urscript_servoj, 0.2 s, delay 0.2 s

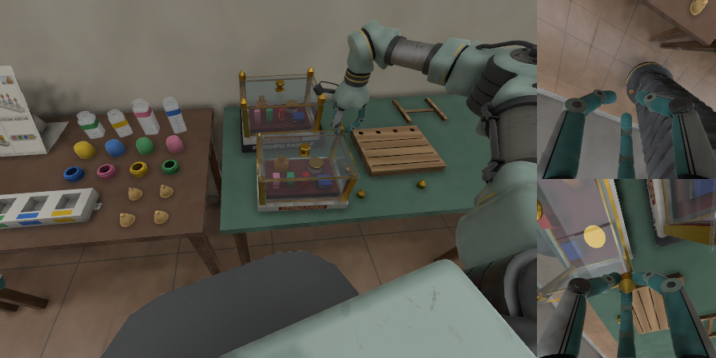R joints 94 55 -101 76 -116 99 -128, 547 -429 175, 0 0 -100, 46 -89 0, 19, tips 0 -17 146, 16 9 146, -15 9 146. L joints 121 78 -107 138 -114 116 -27, 299 344 272, 0 0 -100, 67 -74 0, 34, tips 0 25 146, 21 -13 147, -22 -13 147. Torso joints 409. Base. Camera 93 -26 638, 58 -21 -79, -34 -94 0
servoj([1.6412, 0.9536, -1.7663, 1.3188, -2.0308, 1.7366, -2.2284]) # right
rq_move(221) # right
set_thumb([0.000, -0.017, 0.146]) # right
set_index([0.016, 0.009, 0.146]) # right
set_middle([-0.015, 0.009, 0.146]) # right
servoj([2.1148, 1.3683, -1.8621, 2.4156, -1.9950, 2.0235, -0.4656]) # left
rq_move(194) # left
set_thumb([0.000, 0.025, 0.146]) # left
set_index([0.021, -0.013, 0.147]) # left
set_middle([-0.022, -0.013, 0.147]) # left
set_torso([0.409])
set_base([0.000, 0.000, 0.0000])

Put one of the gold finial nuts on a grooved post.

servoj([1.6310, 0.9527, -1.7520, 1.3179, -2.0417, 1.7434, -2.0900]) # right
rq_move(247) # right
set_thumb([0.000, -0.007, 0.141]) # right
set_index([0.002, 0.002, 0.139]) # right
set_middle([0.000, 0.001, 0.138]) # right
set_base([0.000, 0.000, -0.0001])
